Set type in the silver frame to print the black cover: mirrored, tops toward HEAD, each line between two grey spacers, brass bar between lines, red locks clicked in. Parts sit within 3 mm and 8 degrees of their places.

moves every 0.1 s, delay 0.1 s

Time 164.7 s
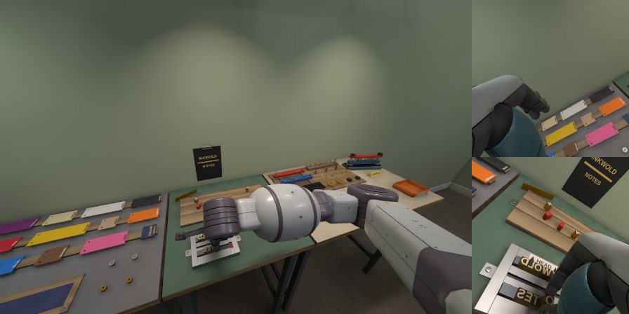C529 R483635338503599490485510598003t522541653i524574655m509554586e599589335 L373529298499600500534500406119t522514652i530370654m506370654e335537188

R500504501
R499503502
R499503502501500501500
R500503500504500502500
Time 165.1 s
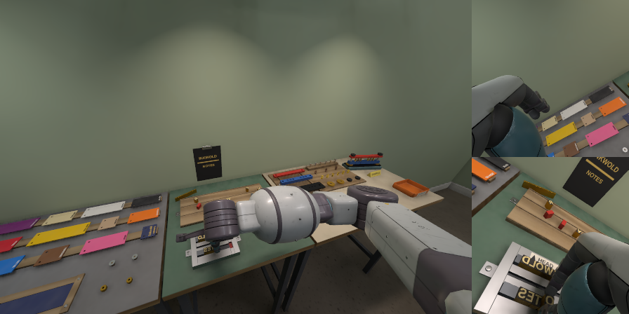C529 R483637339503599490485510598003t522541653i524574655m509554586e599590334 L373529298499600500534500406119t522514652i530370654m506370654e335537188

R501504497507501502500
R502504496509501502500
R501503496508500503500
R500502497505500502500
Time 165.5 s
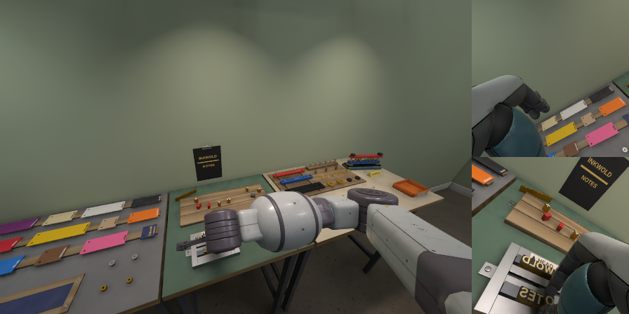C529 R483639338500600499486501599003t521541653i524574655m509554586e600592333 L373529298499600500534500406119t522514652i530370654m506370654e335537188

R499501498502500501500e499499501
hold
R499501500
hold
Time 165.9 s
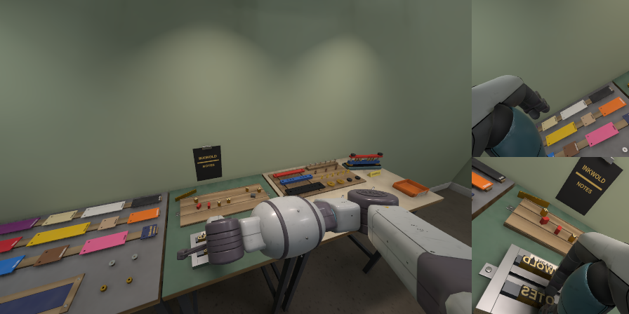C529 R483639338499600504485496599003t521541653i524574655m509554586e601592333 L373529298499600500534500406119t522514652i530370654m506370654e335537188

hold
Rt501503499i500496499m500500499
Rt500501500i500499500m500500499
Rt500499500i500501500m500500501
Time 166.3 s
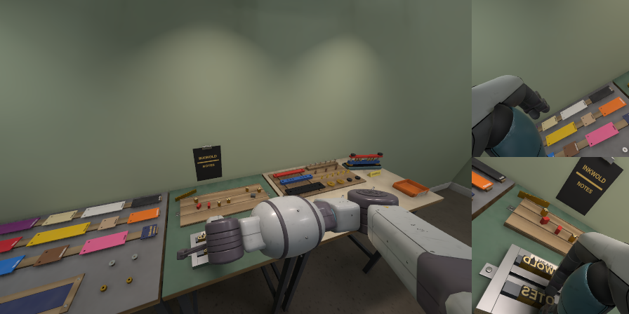C529 R483639338499600504485496599003t521541653i524574655m509554586e601592333 L373529298499600500534500406119t522514652i530370654m506370654e335537188

Rm500500501
Rt500498500i500501500
hold
Rt500495500i500503499
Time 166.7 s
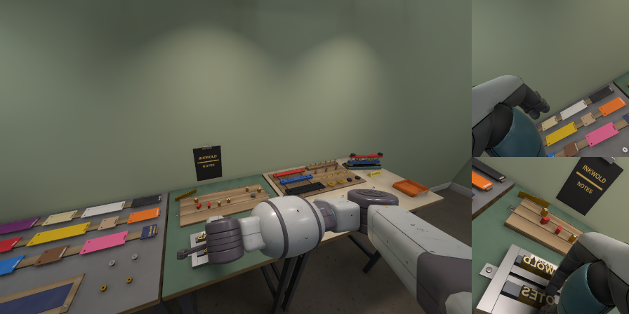C529 R483639338499600503485496599004t521541653i524576655m509555586e601592333 L373529298499600500534500406119t522514652i530370654m506370654e335537188

Rt500492500i499506499m500500502
Rt501492500i499505499m500500503
Rt501493500i499503500
R500500499t501495501m500500503
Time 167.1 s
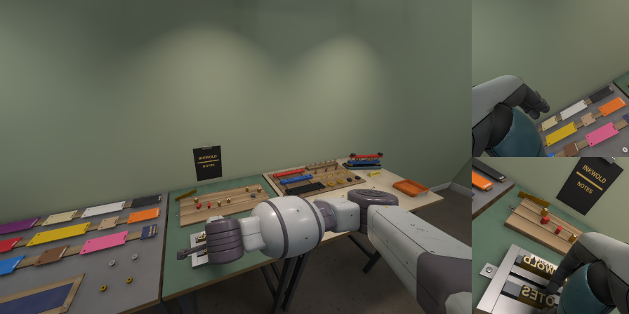C529 R483639338499600503485496599012t521535653i523581654m509554588e601592333 L373529298499600500534500406119t522514652i530370654m506370654e335537188

R500496499m500500503
R500491500i500499500
R500483502t500502500m500500502
R501479503t500504500
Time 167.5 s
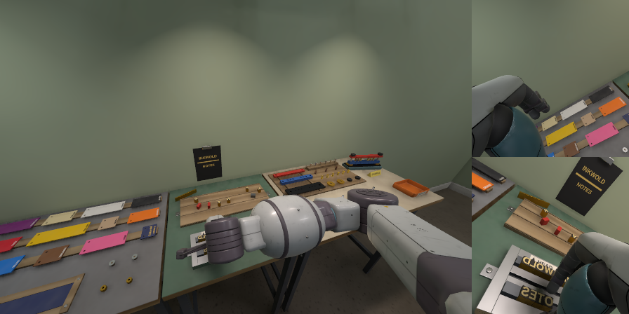C529 R483638337499600503485496599017t522530653i523582655m509554591e600591333 L373529298499600500534500406119t522514652i530370654m506370654e335537188

R505481509t500504500
R510487516e513485500
R516493525e522483496
R521497533e529484491
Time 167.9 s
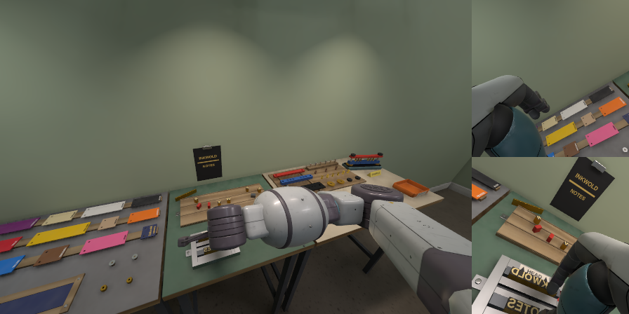C529 R485630341499600504485496599013t522534653i523581655m509554593e603587334 L373529298499600500534500406119t522514652i530370654m506370654e335537188

R525500540e533485487
R528500545e534483486
R530500547e533484485
R530500548e529485486
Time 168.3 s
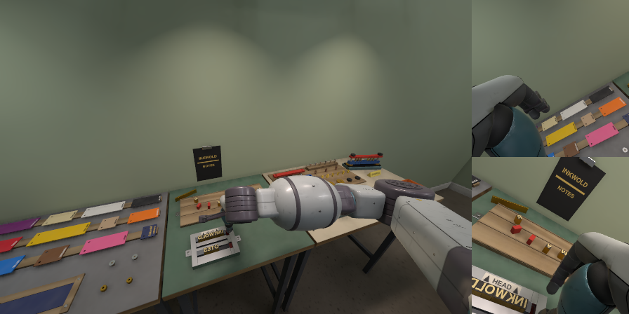C529 R495629357499600503485497599013t522534653i523581655m509554593e615580330 L373529298499600500534500406119t522514652i530370654m506370654e335537188

R529500548e525486487
R529500548e522487488
R530500547e518488489
R530501547
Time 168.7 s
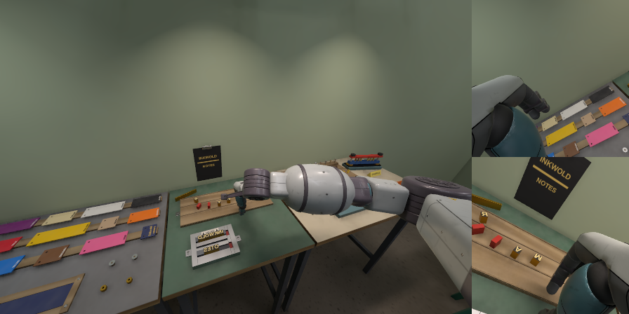C529 R508629377499600503485497599013t522535653i523581655m509554593e626574324 L373529298499600500534500406119t522514652i530370654m506370654e335537188

R530500547
R529501547
R529501547
R528502545e504494498
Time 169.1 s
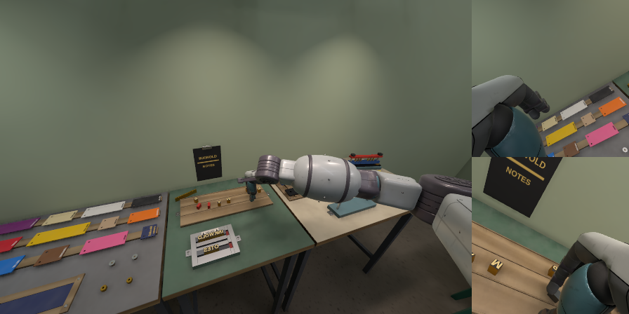C529 R520629397499600503485497599013t522535653i523581655m509554593e631571321 L373529298499600500534500406119t522514652i530370654m506370654e335537188

R525503540e503495499
R520504533e501498500
R514506524
R509505516
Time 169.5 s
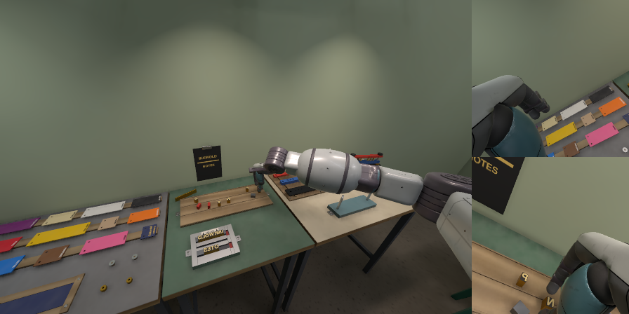C529 R531630413498600503485497599013t522535653i523581655m509554593e632569320 L373529298499600500534500406119t522514652i530370654m506370654e335537188

R505504508
R502502502
R501501500501500500500
hold
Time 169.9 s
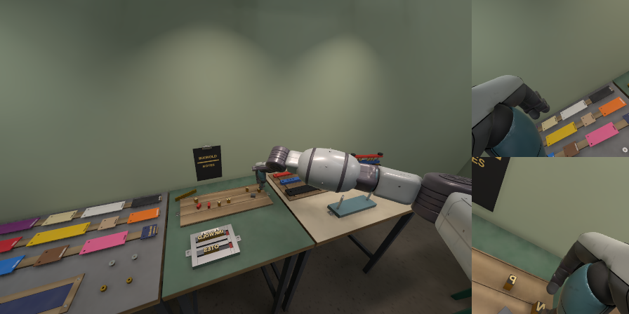C529 R534632418498600504485496599013t522535653i523581655m509554593e632570320 L373529298499600500534500406119t522514652i530370654m506370654e335537188

hold
hold
R499503500
R500506500
R500510500
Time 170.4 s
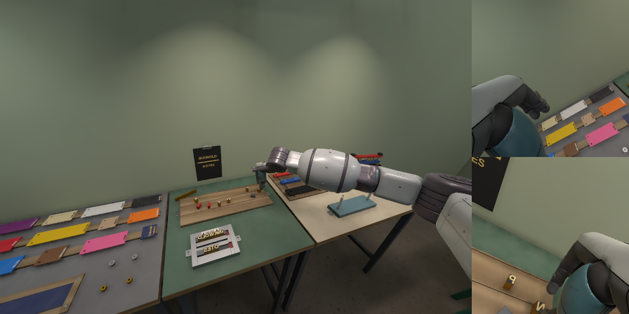C529 R534632418498600504485495599013t522535653i523581655m509554593e632570320 L373529298499600500534500406119t522514652i530370654m506370654e335537188

R500512500
R500512500
R500510500
R500507500
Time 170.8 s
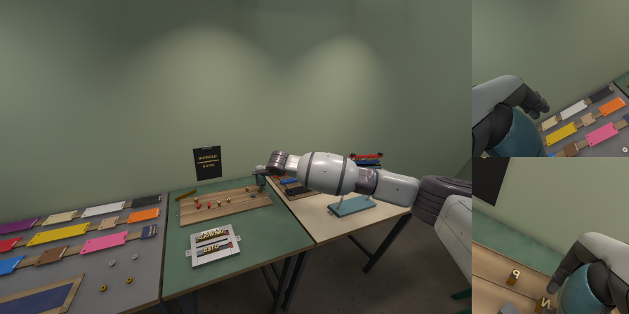C529 R534637418498600504485496599013t522535653i523581655m509554593e631572320 L373529298499600500534500406119t522514652i530370654m506370654e335537188

R499505500
hold
hold
R500500500
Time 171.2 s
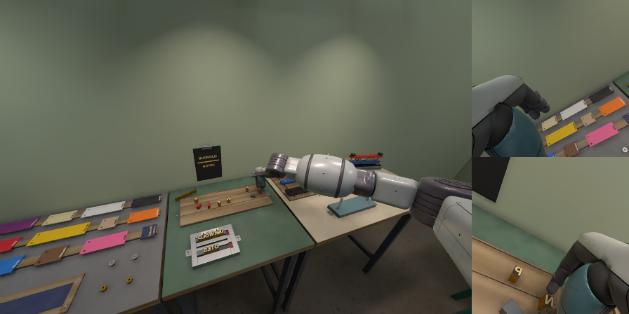C529 R534639418498600504485495599013t522535653i523581655m509554593e631573320 L373529298499600500534500406119t522514652i530370654m506370654e335537188

hold
Rt500502500i500499500
Rt500505500i501496500
Rt500505500
Rt499505500i500496500
Rt499505500i500496500
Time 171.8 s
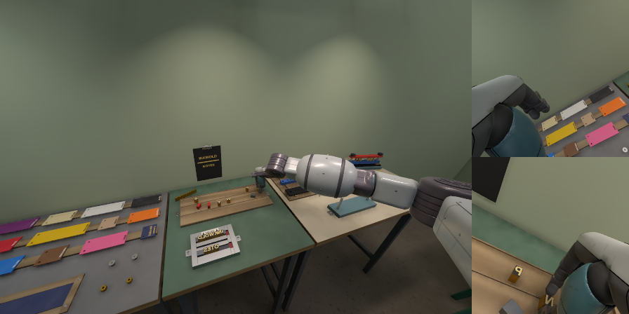C529 R534639418498600504485495599006t522539653i524578655m509554593e631573320 L373529298499600500534500406119t522514652i530370654m506370654e335537188

Rt500505500i500496501
Rt500501500i500501500
Rt501504499i501497499m500500499
R500500500m500500496
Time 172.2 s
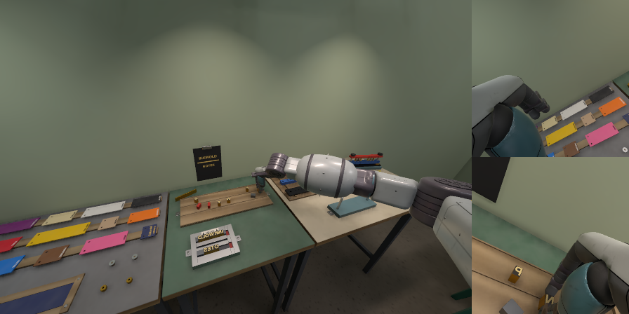C529 R534639418498600504485495599004t521541654i524576655m509554593e631573320 L373529298499600500534500406119t522514652i530370654m506370654e335537188

R500496500t501506499i501494499
R500490500t500505499m500500496
R500483499m500500497
R499478497i500495499m500500497e502490501
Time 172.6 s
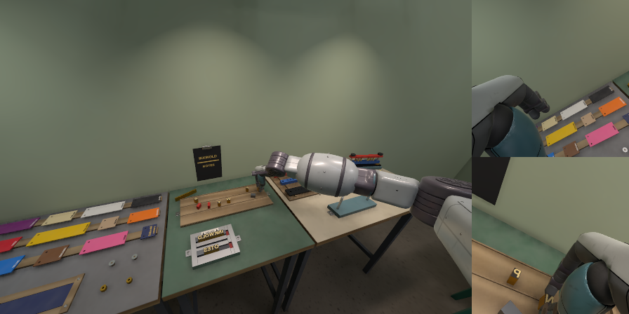C529 R534637418498600504485495599002t522542654i524576655m509554589e631572320 L373529298499600500534500406119t522514652i530370654m506370654e335537188

R495480492e502490501
R491486485499501500500
R486493476498500500500
R482497469
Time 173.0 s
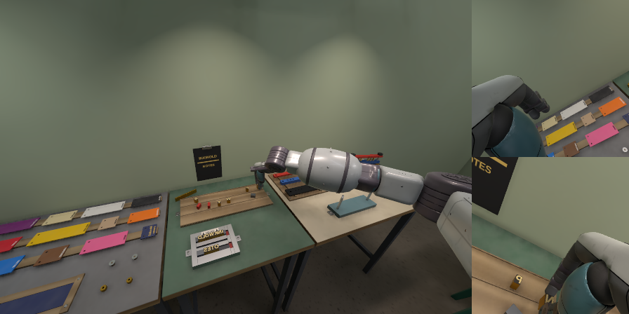C529 R531629413498600504486496599002t521542654i524575656m509554586e632569320 L373529298499600500534500406119t522514652i530370654m506370654e335537188

R478500461498500499500
R475500456497500499500
R473499454497499499500e493502505
R472500454497499499500e491502507
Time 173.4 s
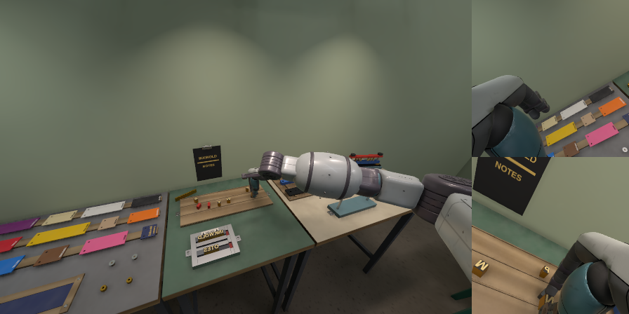C529 R521629396499600501486499599002t521542654i524575656m509554586e632570320 L373529298499600500534500406119t522514652i530370654m506370654e335537188

R472500454e488505508
R472500454497500499500e486508509
R473500453497499499500e484508510
R473500453497499499500e481509511
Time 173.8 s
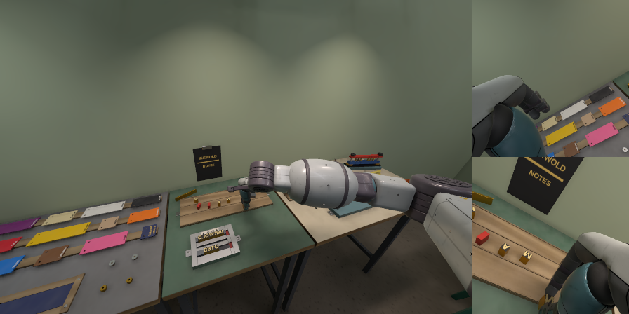C529 R510629377500600498485502599002t521542654i524575656m509554586e628573323 L373529298499600500534500406119t522514652i530370654m506370654e335537188

R473501454497499498500e478510513
R472499455497500499500e474511514
R473501455497500499500e472512514
R474502456497499499500e471514513
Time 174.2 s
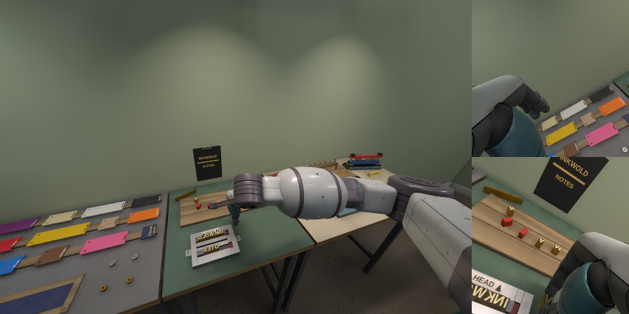C529 R498629358501600495484505599002t521542654i524575656m509554586e619577328 L373529298499600500534500406119t522514652i530370654m506370654e335537188

R477503461e472513512
R481504467498500499500e475512510
R487504477498500499500
R491505485
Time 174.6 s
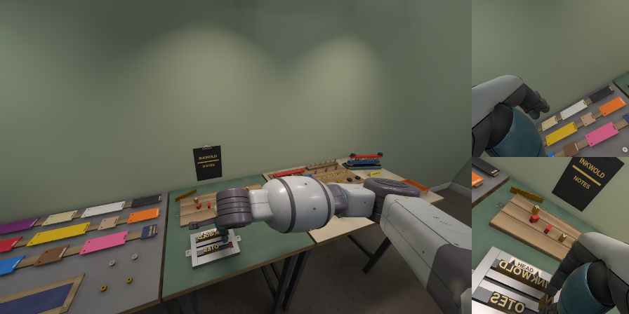C529 R489631342502600492484508598002t521542654i524575656m509554586e608582333 L373529298499600500534500406119t522514652i530370654m506370654e335537189

R495504492
R498502497
hold
hold
hold
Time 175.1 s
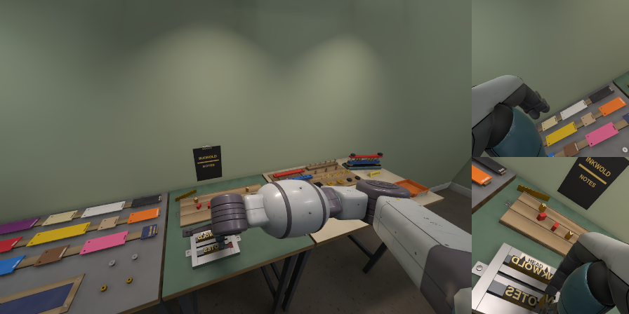C529 R487632339503600491484509598002t521542654i524575656m509554586e604584334 L373529298499600500534500406119t522514652i530370654m506370654e335537188

R500505500500501501500
R500510500
R501511500500501501500
R500508500
R500506501
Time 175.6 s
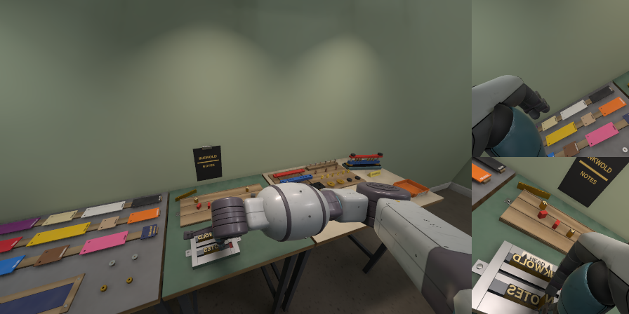C529 R487635339501600491485509598002t521542654i524575656m509554586e605586333 L373529298499600500534500406119t522514652i530370654m506370654e335537188

R499504501
R499503502
R499502501501500501500
R501502499504500501500
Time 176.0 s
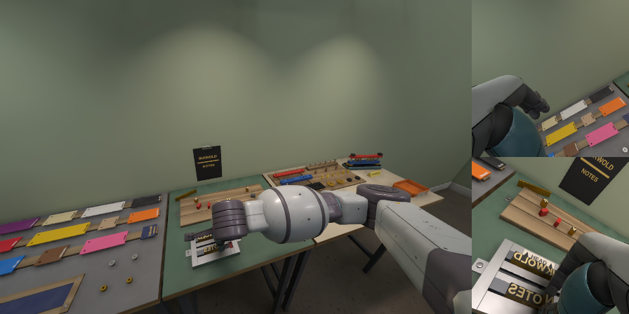C529 R487637340501600491485509598002t521542654i524575656m509554586e605587333 L373529298499600500534500406119t522514652i530370654m506370654e335537188

R501503497507500502500
R501504497508500503500e504503497
R501504496508500503500
R500502497506500502500
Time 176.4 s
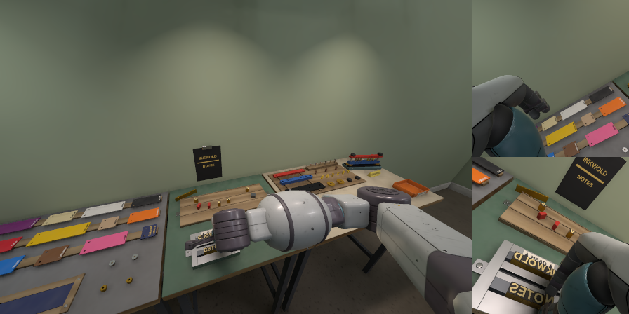C529 R487638339498600499485500599002t521542654i524575655m509554586e606588332 L373529298499600500534500406119t522514652i530370654m506370654e335537188

hold
hold
R498501500
hold
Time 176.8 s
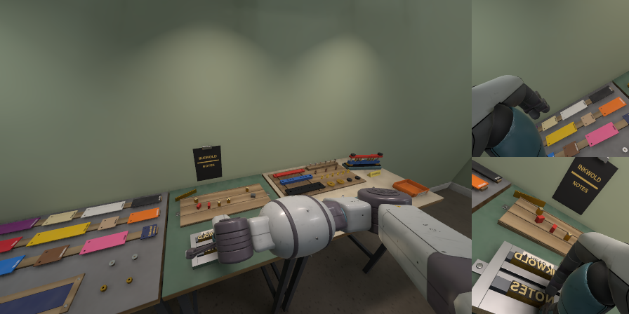C529 R487639339497600505485495599002t521542654i524576656m509554586e607589331 L373529298499600500534500406119t522514652i530370654m506370654e335537189

hold
hold
Rt501502499i500497499
Rt500499500i500499500
Ri500501500
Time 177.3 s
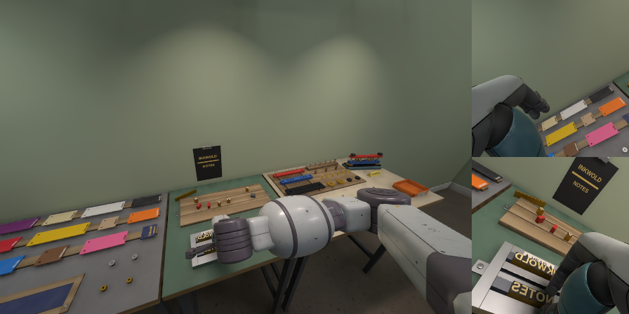C529 R487639339497600505485495599002t520542654i524576656m509554586e606589331 L373529298499600500534500406119t522514652i530370654m506370654e335537188

Rt500499500
Rt500498500i500501500
Ri500501500
Rt500493500i499505499
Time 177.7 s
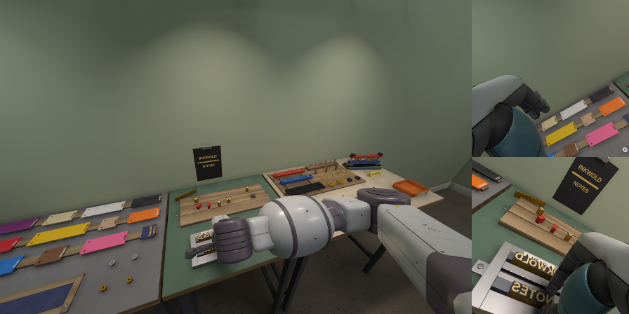C529 R487639339497600505485495599004t520542653i523577656m509554586e606589331 L373529298499600500534500406119t522514652i530370654m506370654e335537188

R500501500t501491500i499506499m500500503
Rt502491500i500503499
Rt502493500
R500499499i500499500m500500503
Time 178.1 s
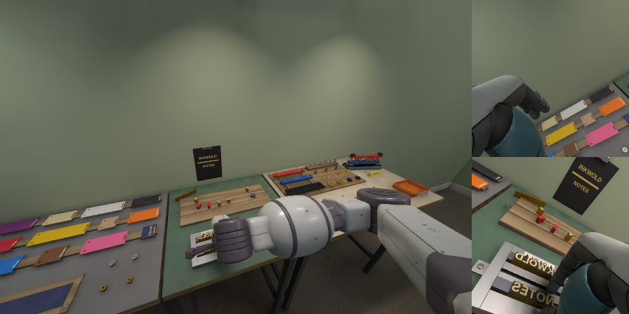C529 R487639339497600504485495599012t521535653i523582655m509554588e606589331 L373529298499600500534500406119t522514652i530370654m506370654e335537188

R500495499
R500488501t500500501m500500503
R501481502t500503500m499500502
R503480506500501500500
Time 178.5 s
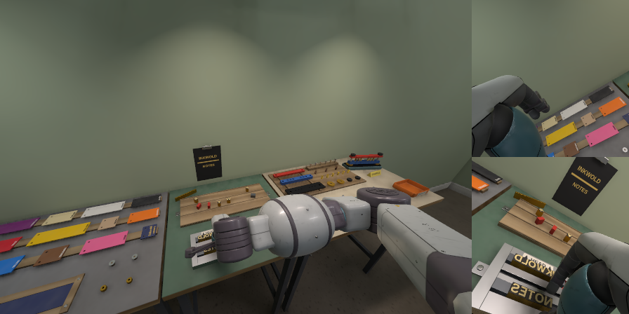C529 R487637338497600505485495599016t522531653i523582655m509554591e606589332 L373529298499600500534500406119t522514652i530370654m506370654e335537188

R506484512500502500500t499503500m500500501e505487502
R511491521500504500500e511486500
R516496531500506500500
R521500538499507499500
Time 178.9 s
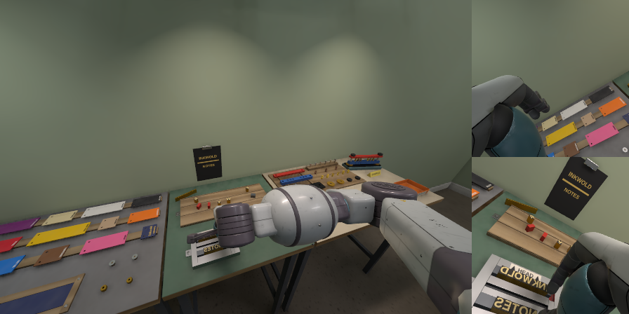C529 R489630343497600505488495599013t521535653i523581655m509554592e608584332 L373529298499600500534500406119t522514652i530370654m506370654e335537188

R522500543500508500500
R524500544500509500500
R524500545500509500500e515489494
R524500545500508499500e513488495
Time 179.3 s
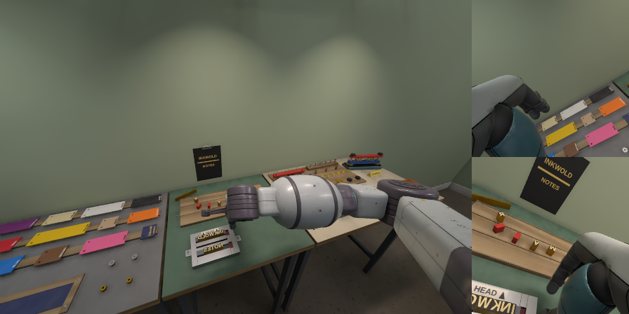C529 R499630360498600504499496600012t521535653i523581655m509554593e616580329 L373529298499600500534500406119t522514652i530370654m506370654e335537188

R523500545501508500500e510491496
R524500545501509500500e508494497
R524500545501509500500e506495498
R524500546501508500500e504495498
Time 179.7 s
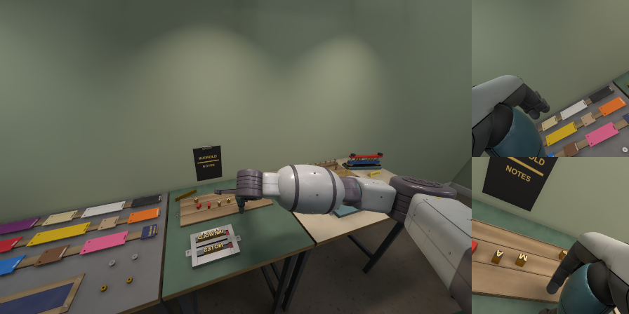C529 R509630379499600504511496599012t521535653i523581655m509554593e620576328 L373529298499600500534500406119t522514652i530370654m506370654e335537188

R524502545500508500500e501495500
R522503542500508499500
R519505537501507499500
R515506529501506500500
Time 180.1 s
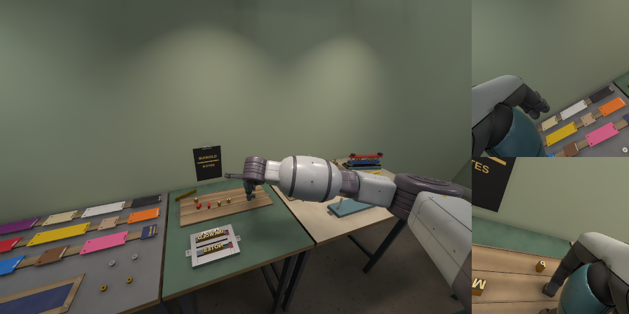C529 R519630398500600503523497597012t521535653i523581655m509554593e621575328 L373529298499600500534500406119t522514652i530370654m506370654e335537188

R511506521501504500500
R507505512501502500500
R503504505501501500500
hold
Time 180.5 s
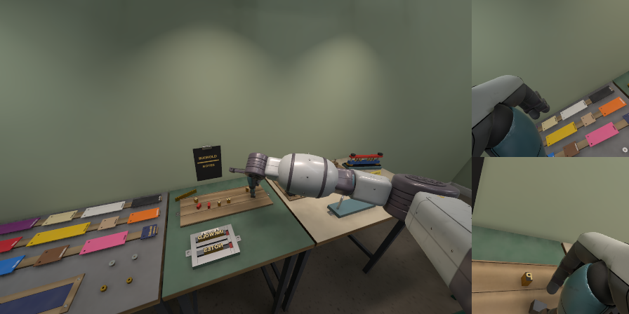C529 R524633407500600504529496596012t521535653i523581655m509554593e620575328 L373529298499600500534500406119t522514652i530370654m506370654e335537188

hold
hold
R500503500
R500506500500501500500
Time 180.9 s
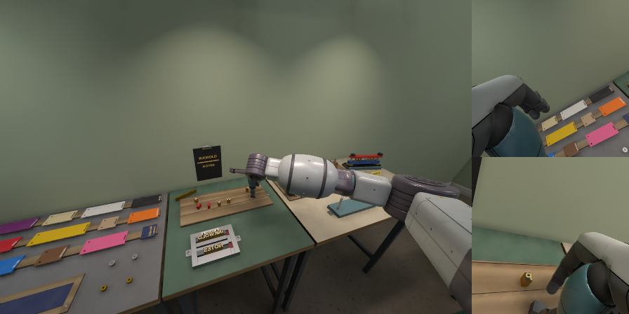C529 R525633408500600504530496595012t521535653i523581655m509554593e620576328 L373529298499600500534500406119t522514652i530370654m506370654e335537188

R500510500
R500512500
R500512500
R499510500
